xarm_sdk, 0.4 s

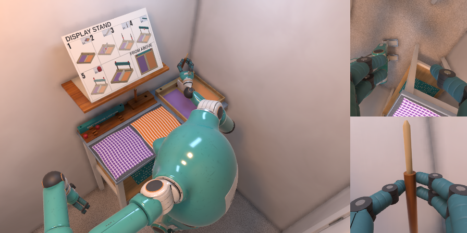R 324 -693 222, 53 -81 25, -82 -57 -11, 10, tips 0 -11 145, 12 15 146, -12 16 146. L 362 343 148, -14 -6 -99, 99 -1 -14, 60, tips 0 39 146, 12 -38 146, -12 -38 146. Base. Camera -100 565 1270, 21 -60 -77, -90 -42 8
right.set_servo_cartesian([324.0, -692.7, 221.6, -24.8, -74.3, 148.8])
right.set_gripper_position(66)
right.move_thumb(0.0, -11.1, 145.2)
right.move_index(11.5, 15.5, 146.4)
right.move_middle(-11.5, 16.0, 146.3)
left.set_servo_cartesian([362.2, 342.8, 147.9, -172.0, 3.3, 89.7])
left.set_gripper_position(404)
left.move_thumb(0.0, 39.1, 145.6)
left.move_index(11.5, -38.0, 146.4)
left.move_middle(-11.5, -38.0, 146.4)
base.move(0.0, 0.0, 0.0)

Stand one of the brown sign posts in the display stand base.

right.set_servo_cartesian([313.3, -752.4, 200.3, -36.5, -85.2, 146.2])
right.set_gripper_position(0)
right.move_thumb(0.0, 6.0, 137.1)
right.move_index(11.5, 0.4, 140.4)
right.move_middle(-11.5, 2.0, 141.0)
left.set_servo_cartesian([362.2, 342.5, 147.5, -172.0, 3.3, 89.7])
left.set_gripper_position(409)
left.move_thumb(0.0, 39.4, 145.6)
left.move_index(11.5, -38.4, 146.5)
left.move_middle(-11.5, -38.4, 146.5)
base.move(0.1, -0.1, 0.0)
